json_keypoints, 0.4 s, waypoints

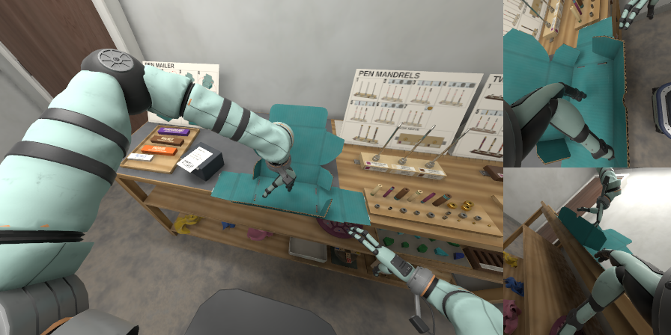R 366 -239 803, 37 44 -82, 53 63 58, 81, tips 13 -31 90, 18 110 90, 3 111 91. L 450 26 913, -29 27 -92, -67 63 39, 81, tips 13 15 101, 17 -90 104, 3 -94 103. Base. Camera 147 19 1353, 65 19 -74, 24 -97 -4
{"right": {"points": [321.8, -291.9, 900.7, 340.0, -270.5, 773.6, 392.9, -207.6, 831.6], "thumb": [13.0, -30.9, 89.6], "index": [17.7, 109.9, 90.2], "middle": [3.4, 110.5, 90.9]}, "left": {"points": [484.5, -6.7, 1023.5, 416.6, 57.4, 932.9, 483.9, -6.1, 893.4], "thumb": [12.5, 15.1, 100.7], "index": [17.3, -90.2, 103.7], "middle": [3.1, -94.1, 102.8]}, "base": [0.0, 0.0, 0.000]}

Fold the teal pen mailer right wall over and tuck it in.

{"right": {"points": [328.4, -270.6, 840.4, 361.4, -236.1, 719.4, 410.8, -183.7, 789.7], "thumb": [13.0, -31.1, 89.1], "index": [17.6, 109.9, 90.3], "middle": [3.4, 110.7, 91.3]}, "left": {"points": [475.4, -1.0, 1002.0, 386.0, 33.4, 914.0, 471.5, 1.1, 871.9], "thumb": [12.5, 15.4, 100.5], "index": [17.5, -94.1, 102.2], "middle": [3.1, -94.2, 102.8]}}
